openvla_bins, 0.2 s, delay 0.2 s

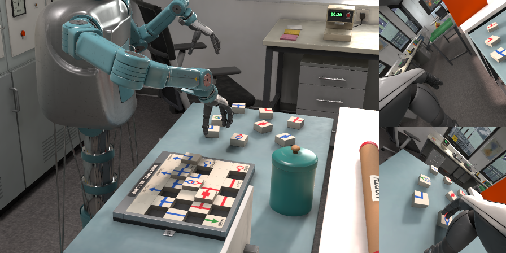R 88 2 1821, -1 92 38, 70 -27 66, 82, tips 15 -1 124, 21 95 125, 4 95 125. L 60 -320 2319, -1 92 39, -99 4 -13, 96, tips 15 12 123, 21 -106 124, 4 -106 125. Base. Camera 789, 1 -92 -39

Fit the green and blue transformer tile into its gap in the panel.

133 113 163 128 102 117 218 128 128 128 128 128 128 128 128 128 128 128 128 128 128 128 255 128 128 128 128 128 128 128 128 128 128 128 128
